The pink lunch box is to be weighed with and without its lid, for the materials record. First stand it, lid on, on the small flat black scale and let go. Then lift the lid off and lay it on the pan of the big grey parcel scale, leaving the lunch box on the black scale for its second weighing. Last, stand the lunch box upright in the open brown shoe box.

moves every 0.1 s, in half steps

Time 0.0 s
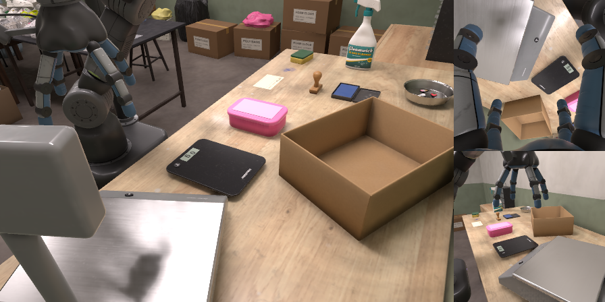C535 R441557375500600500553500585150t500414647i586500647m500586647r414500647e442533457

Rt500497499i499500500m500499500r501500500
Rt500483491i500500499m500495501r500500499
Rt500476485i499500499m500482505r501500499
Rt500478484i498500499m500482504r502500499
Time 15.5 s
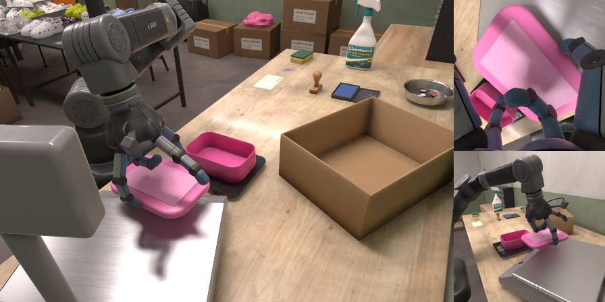C535 R462596364522597487418525551078t500386628i564500648m500480594r435500648e462552463

R434510367e478490366
R439516374
R448524394
R458530418
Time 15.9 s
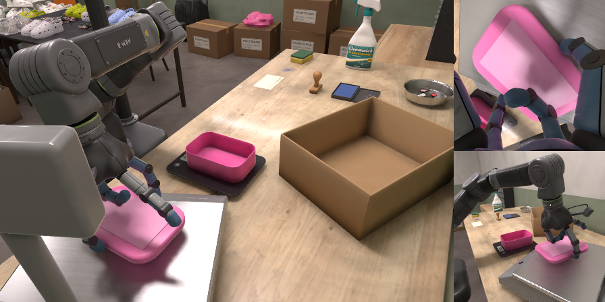C535 R453599345522597487417526550078t500386628i564500648m500480594r435500648e458551443

R474534448
R486534473
R496526489
R498516497500500500500
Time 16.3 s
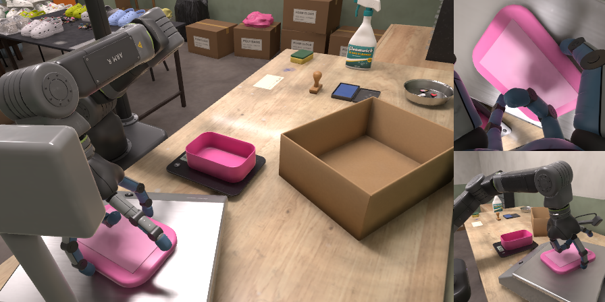C535 R450604340522597487417526550078t500386628i564500648m500480594r435500648e457552437

hold
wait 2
Ri506500500r494500500
Ri508500499r492500499
Ri509500499r491500499
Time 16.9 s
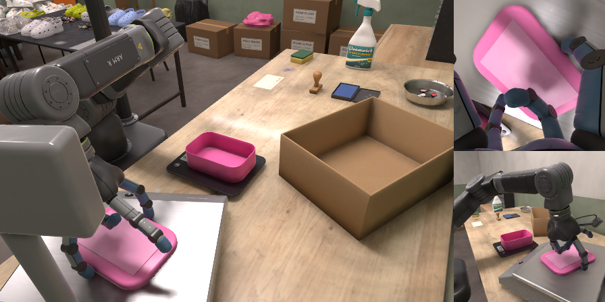C535 R450604340522597487417526550078t500386628i568500648m500480594r431500648e457553437

Ri508500499r492500499
Ri504500499r497500499
Ri501500499
hold
hold
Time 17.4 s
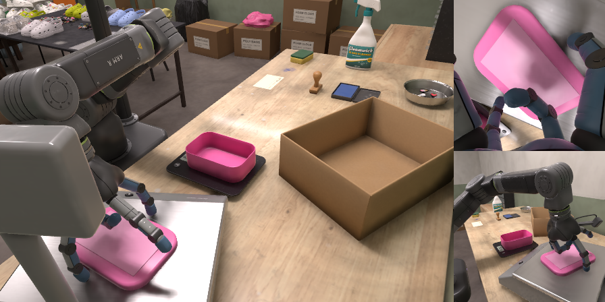C535 R450604340522597487417526550078t500386628i574500647m500480594r426500647e457553437

hold
R500482500
R502466503
R512448523
R525444550499500498500e505484551
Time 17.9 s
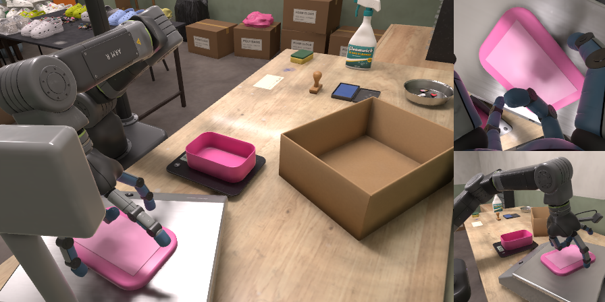C535 R450600340522597486417526550078t500386628i574500647m500480594r426500647e457551438

R541454585498500497500e516486589
R551470609496500493500e520490619
R559488626495500491500e520496639
R560498632494502490500e515506647
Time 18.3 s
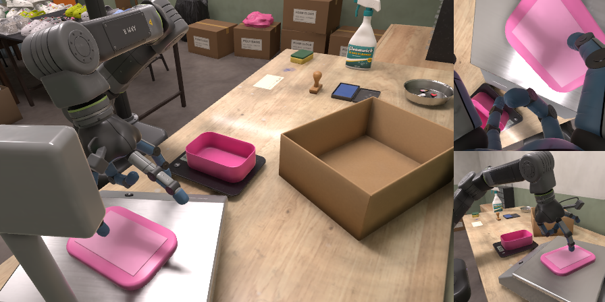C535 R458594355525596484418529549078t500386628i574500647m500480594r425500647e459549454

R561504634493502488500e510516650
R561506634495502487500e504528651
R562510635495500487500e499538650
R561514634495500487500e490548648
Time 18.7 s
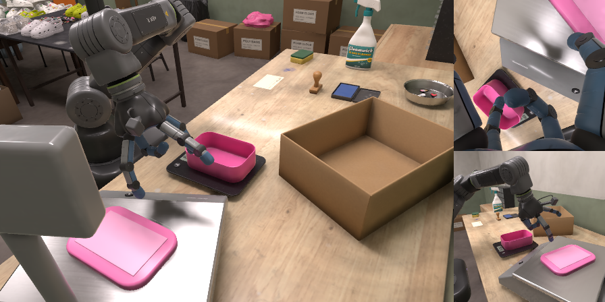C535 R468595376531593480421537549078t500386628i574500647m500480594r425500647e461553477

R561518634493500488500e483558647
R561520634493500488500e474566644
R561522634493500488500e466574642
R559524630495500487500e456580633
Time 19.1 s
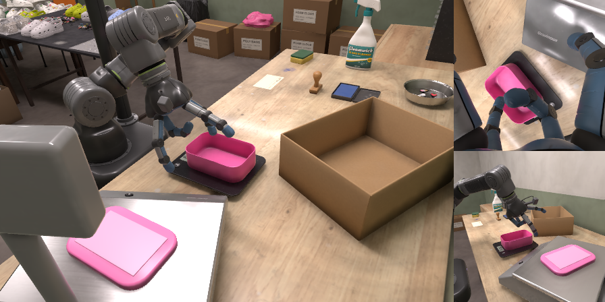C535 R478598397537590476424544547078t500386628i574500647m500480594r425500647e458563500

R557524622496500489500
R550524610497500490500
R540520590
R533514571498500497500
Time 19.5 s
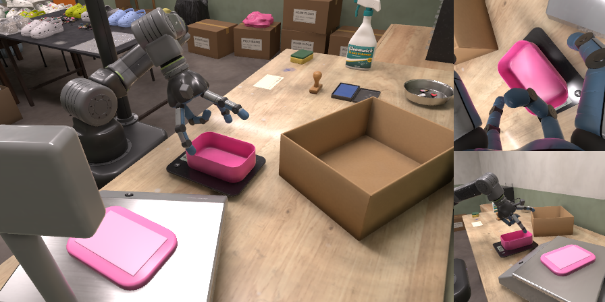C535 R486601414542587474426549546078t500386628i574500647m500480594r425500647e450575518

R521510543
R512504523
hold
hold
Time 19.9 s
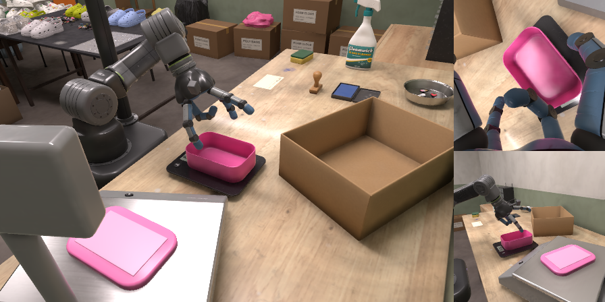C535 R489603420542587473427550546078t500386628i574500647m500480594r425500647e447578522

hold
hold
R500512500
R500528500
R500548500
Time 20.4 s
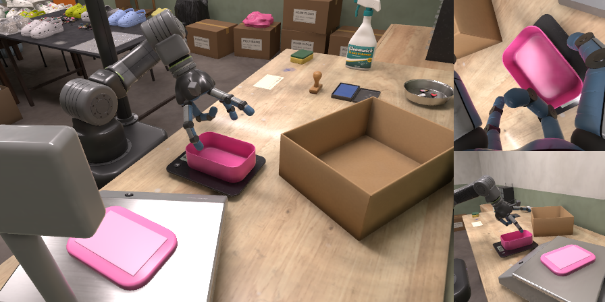C535 R489604420542587473427550546078t500386628i574500647m500480594r425500647e447579522

R497562499e499528510
R497566499
R497562499500502500500
R499550498
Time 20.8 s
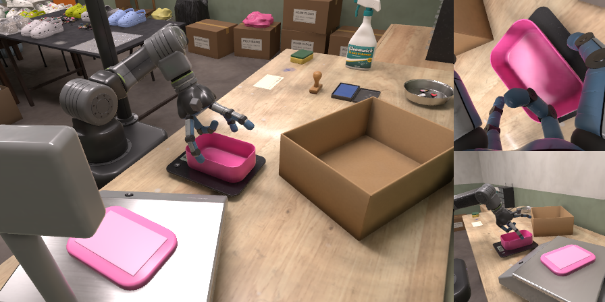C535 R488614420542587473427550546078t500386628i574500647m500480594r425500647e447583524

R500538500
hold
R498512501
hold
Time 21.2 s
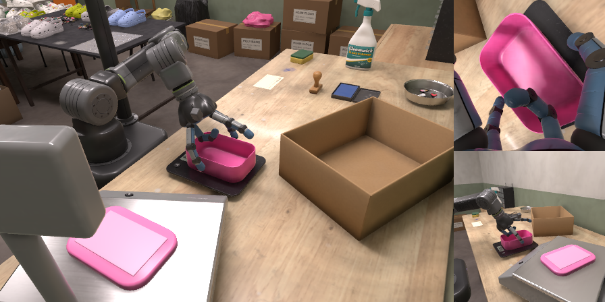C535 R488618420542587473427550547078t500386628i574500647m500480594r425500647e446584525

R500502500
hold
hold
Ri486500502r513500502
hold
